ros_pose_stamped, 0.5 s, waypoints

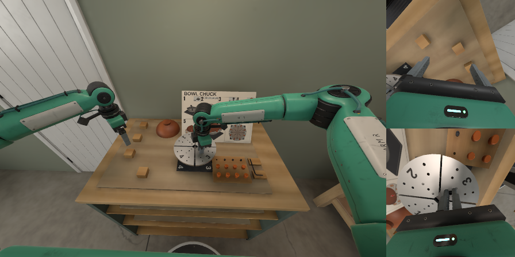R 539 -19 113, 0 0 -100, -95 -32 -1, 8. L 546 342 186, -1 0 -100, 70 71 0, 104. Base. Camera 140 5 604, 75 3 -66, 3 -100 0
right_pose: {position: {x: 0.5393, y: -0.0193, z: 0.1131}, orientation: {x: -0.813, y: 0.583, z: 0.000, w: 0.003}}
right_gripper: {position: 0.0083}
left_pose: {position: {x: 0.5458, y: 0.3423, z: 0.1861}, orientation: {x: -0.378, y: -0.926, z: 0.001, w: 0.003}}
left_gripper: {position: 0.1043}
base: {forward: 0.0000, left: 0.0000, turn_left: 0.000}

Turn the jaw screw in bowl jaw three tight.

right_pose: {position: {x: 0.5389, y: -0.0196, z: 0.1124}, orientation: {x: -0.731, y: 0.682, z: 0.001, w: 0.005}}
right_gripper: {position: 0.0233}
left_pose: {position: {x: 0.5456, y: 0.3420, z: 0.1863}, orientation: {x: -0.378, y: -0.926, z: 0.000, w: 0.004}}
base: {forward: 0.0000, left: 0.0002, turn_left: 0.000}
